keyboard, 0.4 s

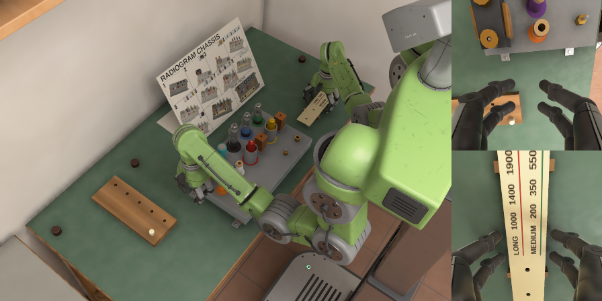R 371 1319 1188, -1 100 0, 80 1 -60, 68, tips 19 -42 146, 18 42 146, -18 42 147, -18 -41 147. L -84 1194 714, 0 100 0, 72 0 -69, 33, tips 18 25 147, 18 -24 147, -18 -25 146, -18 25 146. Base. Camera 1341, 1 81 59, 100 -1 0

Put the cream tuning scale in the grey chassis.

R> x11 thumb 0 6 0 index 0 -8 -1 middle 0 -8 0 ring 0 8 0
